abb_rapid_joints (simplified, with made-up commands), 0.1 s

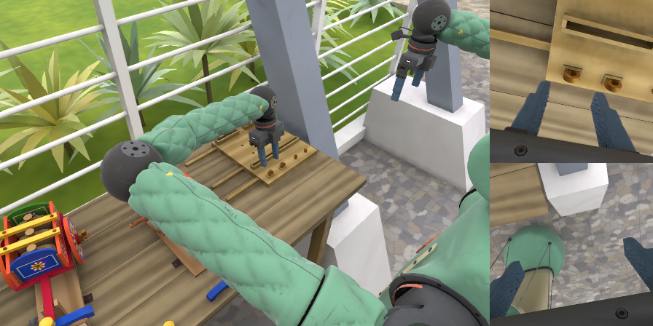R joints 128 86 -96 134 -65 110 -128, 449 -439 302, 0 0 -100, 0 -100 0, 110. L joints 101 16 -104 98 -69 80 77, 681 -119 68, -21 0 -98, 0 -100 0, 46. Torso joints 554. Base. Camera 103 526 833, 54 -50 -67, -68 -73 0
T_ROB_R: MoveAbsJ [127.6,86.1,-95.7,134.0,-65.5,110.4,-127.8], v10, fine, tool0;
T_ROB_R: g_MoveTo 110.0;
T_ROB_L: MoveAbsJ [101.2,16.2,-104.2,98.0,-69.0,80.0,77.3], v10, fine, tool0;
T_ROB_L: g_MoveTo 46.4;
Set_torso [554.4];
Set_base [0.0,0.0,0.0];

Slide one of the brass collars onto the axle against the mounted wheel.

T_ROB_R: MoveAbsJ [127.6,86.1,-95.8,134.0,-65.5,110.4,-127.8], v10, fine, tool0;
T_ROB_L: MoveAbsJ [101.0,16.2,-104.4,97.9,-69.3,79.8,77.2], v10, fine, tool0;
